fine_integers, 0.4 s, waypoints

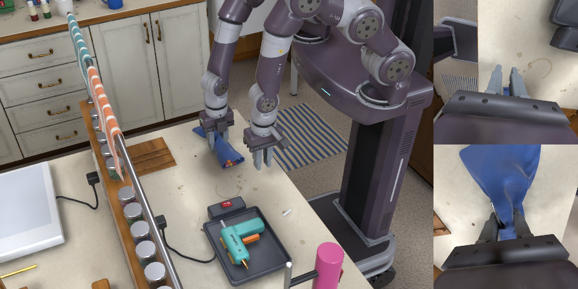R 443 -57 816, 1 -1 -100, -100 -2 -1, 35. L 381 136 870, 0 -1 -100, 100 2 0, 20. Base. Camera 823 1033 1780, -25 -72 -64, -93 36 -4
44261,-5657,81579,-22400,22026,-129,3476,38078,13583,86968,22016,22374,-117,2006,0,0,0

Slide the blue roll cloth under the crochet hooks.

44262,-5685,81494,-22407,22032,-120,4476,38068,13584,86972,22016,22374,-116,2006,3,7,0
